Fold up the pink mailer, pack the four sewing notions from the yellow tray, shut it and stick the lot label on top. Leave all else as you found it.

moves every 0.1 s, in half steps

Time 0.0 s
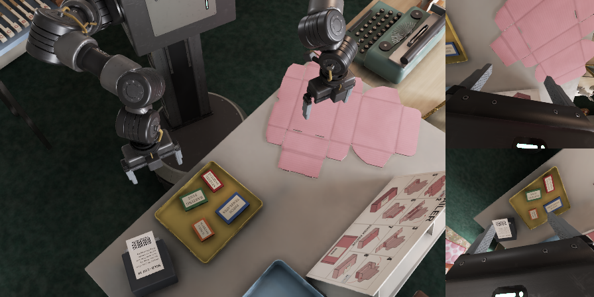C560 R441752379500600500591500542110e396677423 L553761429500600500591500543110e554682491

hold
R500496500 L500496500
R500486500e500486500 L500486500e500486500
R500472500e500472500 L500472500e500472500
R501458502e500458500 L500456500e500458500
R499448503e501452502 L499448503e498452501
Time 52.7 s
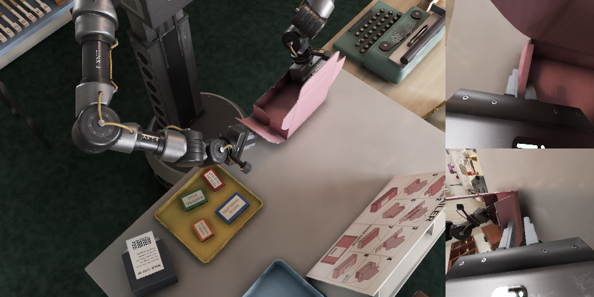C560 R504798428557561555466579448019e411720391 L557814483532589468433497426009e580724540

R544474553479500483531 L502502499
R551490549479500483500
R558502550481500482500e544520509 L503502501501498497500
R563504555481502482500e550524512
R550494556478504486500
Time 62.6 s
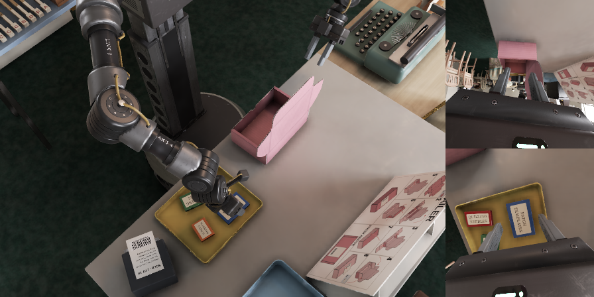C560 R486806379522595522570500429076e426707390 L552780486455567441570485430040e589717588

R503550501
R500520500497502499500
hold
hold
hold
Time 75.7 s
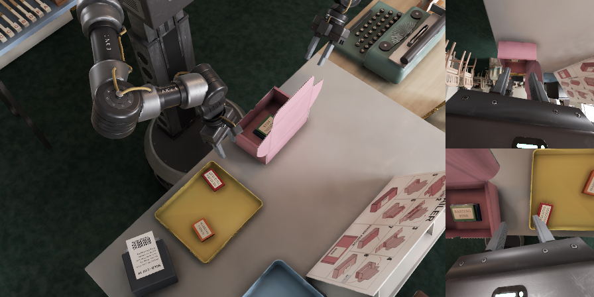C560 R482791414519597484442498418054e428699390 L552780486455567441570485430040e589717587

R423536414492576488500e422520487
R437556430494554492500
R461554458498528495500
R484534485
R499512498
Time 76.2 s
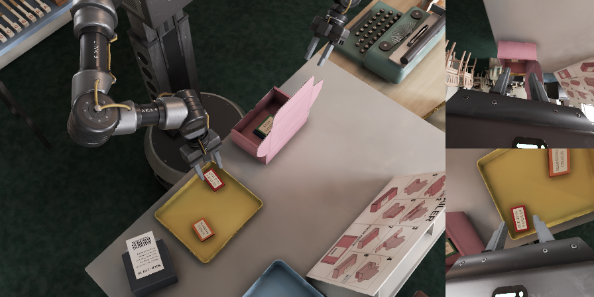C560 R471801402518595475419500441054e413706389 L552780486455567441570485430040e589717587

R503502501498500501500
R501500502
hold
hold
hold
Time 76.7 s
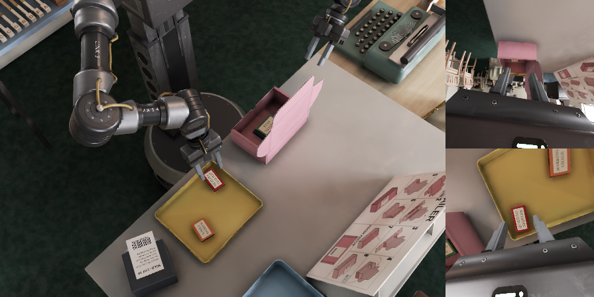C560 R471801402518595475419500442054e414706389 L552780486455567441570485430040e589717587

R500540500 L500500500
R503578501
R500580500
R501550497
R499520498
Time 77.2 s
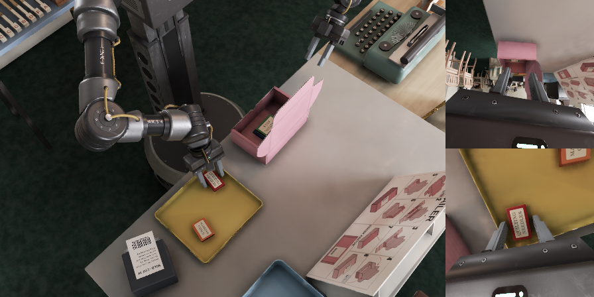C560 R472815402518595475419500442054e415715390 L552780486455567441570485430040e589717587

hold
hold
R501500502
R500500500500500500474
hold
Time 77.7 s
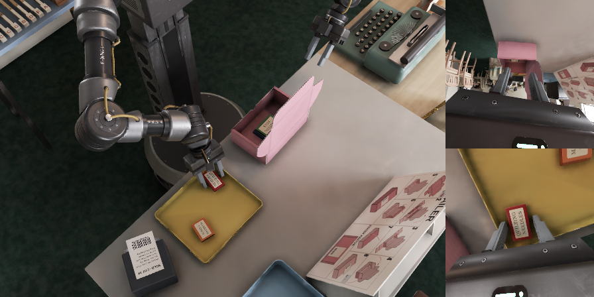C560 R472815402518595475419500441050e415715390 L552780486455567441570485430040e589717587

R500500500
hold
hold
hold
R500482500
R500450500
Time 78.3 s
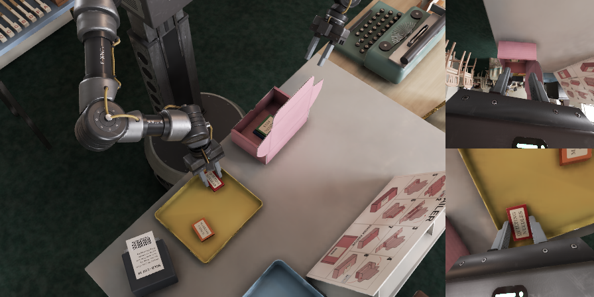C560 R472814402518595475419500441039e415715390 L552780486455567441570485430040e589717587

R500438500e500456491
R500460500
hold
hold
hold
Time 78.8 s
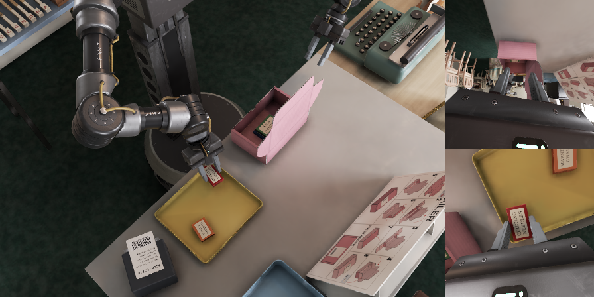C560 R472806402518595475419500441039e415709389 L552780486455567441570485430040e589717587

hold
hold
R506458508502476504500
R515422518504450509500
R535414539506424513500
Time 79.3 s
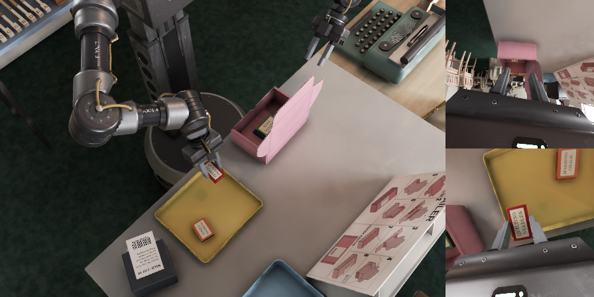C560 R473802403519595477425499434039e414704388 L552780486455567441570485430040e589717587

R554442561508408514500
R571466578508396512500e564472506
R574482580508394507500e571482511
R575490582507396501500e570494514
R576492584508396494500e564498515
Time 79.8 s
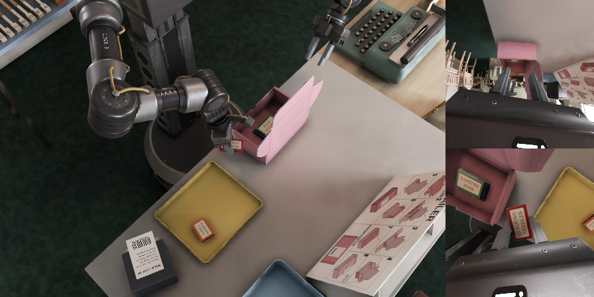C560 R489791421519598501505500400039e428698390 L552780486455567441570485430040e589717587

R576490584508394490500
R573488583507398486500
R574492585507418486500
R572498581505442487500
R568522572503470492500
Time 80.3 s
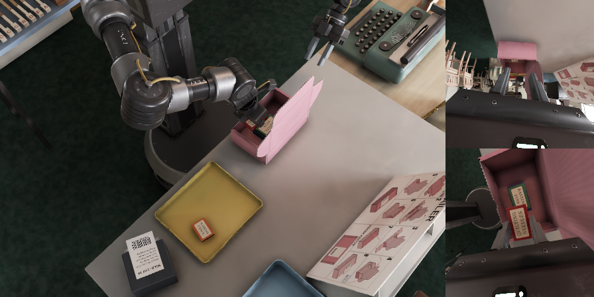C560 R506789439520596521569501428039e445699396 L552780486455567441570485430040e589717587

R557550557
R539582533
R519596509
R506580495
R499554494
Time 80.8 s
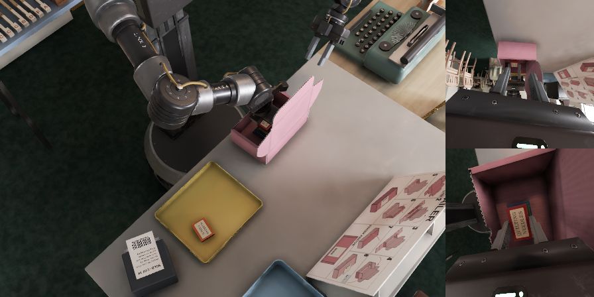C560 R517806449520595524576500435039e456712403 L552780486455567441570485430040e589717587

R500524496
R500508500498500501515
R500500500
R500500500500500500500
hold
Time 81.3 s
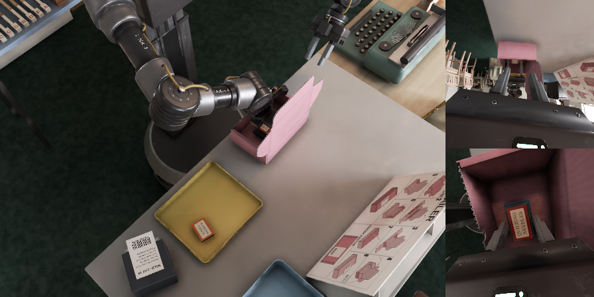C560 R517809448520595523576500434054e456714404 L552780486455567441570485430040e589717587

hold
hold
hold
hold
R495448504e500460491
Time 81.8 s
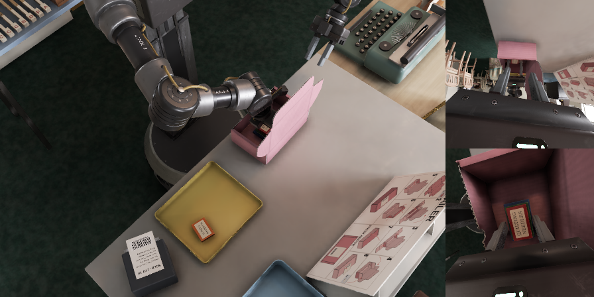C560 R517809448520595523576500434054e456714403 L552780486455567441570485430040e589717587

R487398501500504500500e491424480
R468380479498520501500
R442404456500538504500
R420448427499558507500
R411482407499572507500
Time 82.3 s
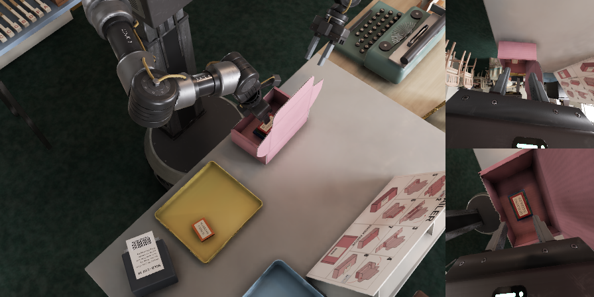C560 R507788441523596518559501419054e445699395 L552780486455567440570485430040e589717587

R404504396499578507500
R405504398500578504500
R403504399499578503500e384496476
R406504400499578503500e392494486
R412506395498578501500e400494493
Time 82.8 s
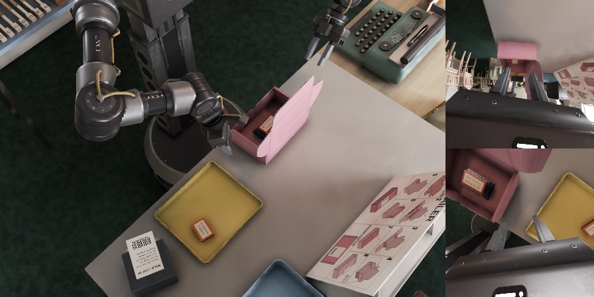C560 R484789416526597500495502400054e416699388 L552780486455567441570485430040e589717587

R421510389498578501509
R439516381497578499500
R455520373495578498500
R470524367494578496500
R475528368494574496500
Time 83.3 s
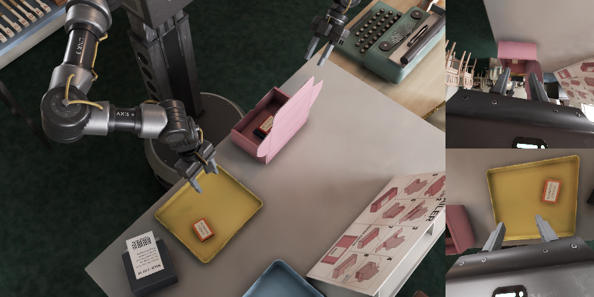C560 R469793387521596482434500425063e400700388 L552780486455567441570485430040e589717587

R478534369497556497500e503512501
R481538381497534497500
R489534419
R496524467497504499500
R502510495
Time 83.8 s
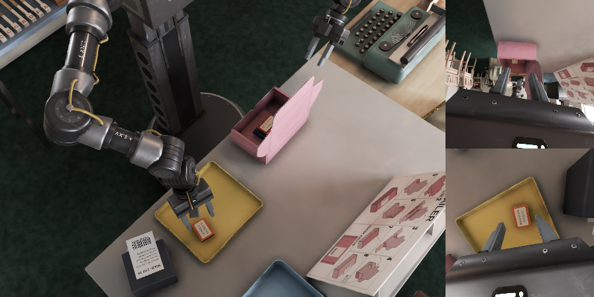C560 R465800363517595474415501447063e400704389 L552780486455567441570485430040e589717587

R503502501
hold
hold
hold
R503542497
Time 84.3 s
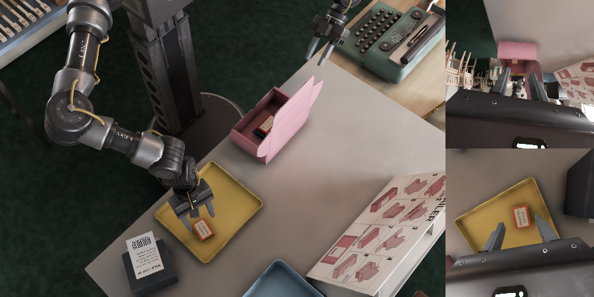C560 R465801363517595474415500447063e400704389 L552780486455567441570485430040e589717587

R504578494
R503580497
R503548497
R500522500
hold
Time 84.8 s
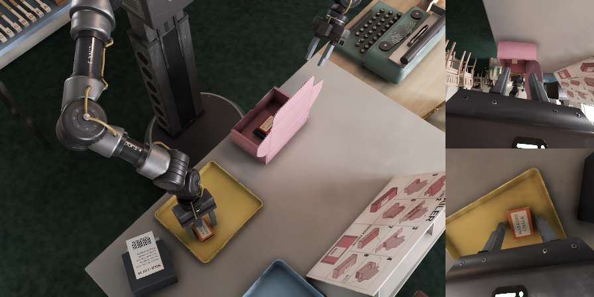C560 R465815362517595474415500447063e404712389 L552780486455567441570485430040e589717587

hold
hold
R500500500500500500470
hold
hold
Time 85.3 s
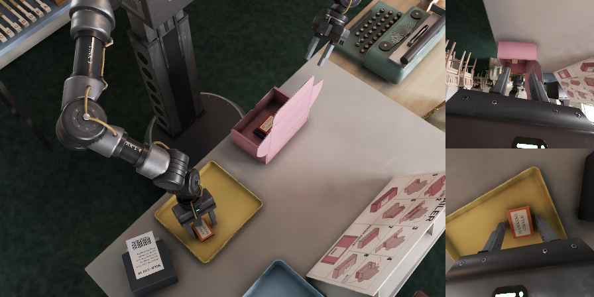C560 R465815362517595474416500447061e404712389 L552780486455567441570485430040e589717587

hold
hold
hold
R500482500
R500448500
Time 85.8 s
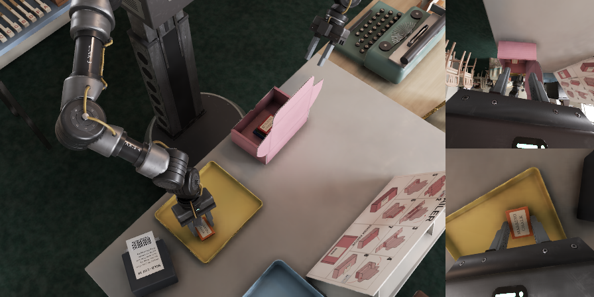C560 R465813362517595474416500446044e404712389 L552780486455567441570485430040e589717587

R500438500
R500462500
hold
R500500500
hold
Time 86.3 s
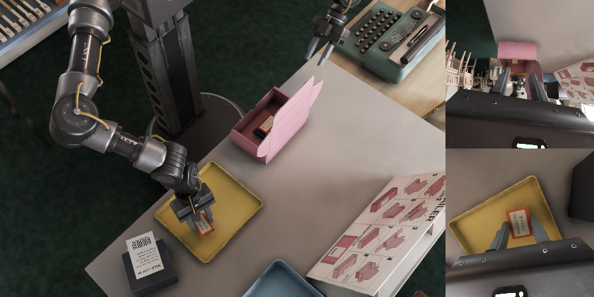C560 R465806362517595474416500446044e402707389 L552780486455567441570485430040e589717587

R501494506500496500500
R503462531501480502500
R509432564502458504500e481456498
R516432598504434505500e481450498
R519452623505416506500e488466499
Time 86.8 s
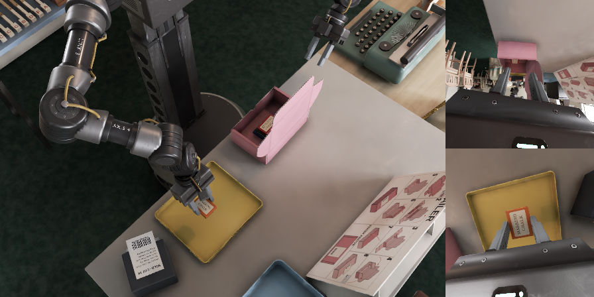C560 R468796376522596481437499423044e398701388 L552780486455567441570485430040e589717587

R521468633505406506500e497482499
R526472633504402505500e512482497
R536476631505402502500
R549480627504402500500
R569484618504402498500
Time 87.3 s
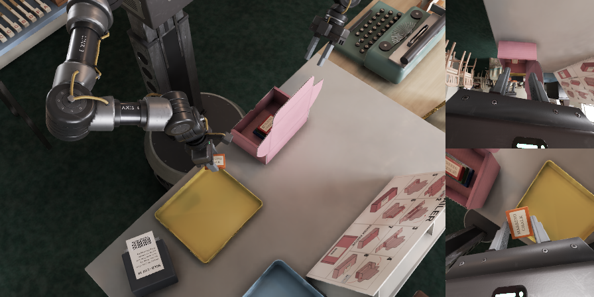C560 R477789408525597504514501401044e404697388 L552780486455567441570485430040e589717587

R585490609503404497500
R591494603504404494500e617498510
R593496603503410492500e623498519
R592496601503436492500e620498526
R592496601502468495500
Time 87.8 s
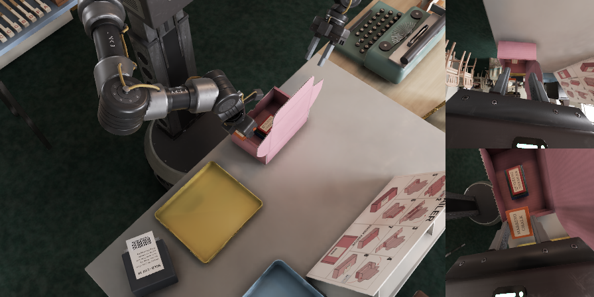C560 R499788433520595523574500433044e432696391 L552780486455567441570485430040e589717587

R591506599501490497500
R587524590500498500500
R566564562
R543596531
R519592507
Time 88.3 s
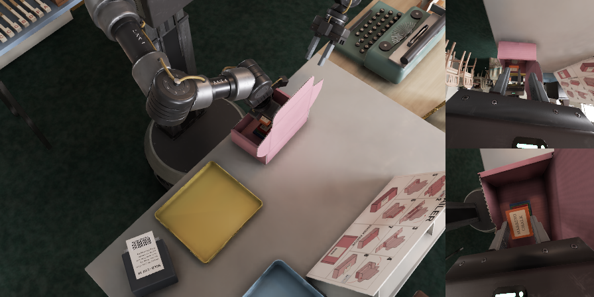C560 R516802449519595524576501435044e456706402 L552780486455567441570485430040e589717587

R505558496
R499524494
R497508499499500498515
R500500500
hold
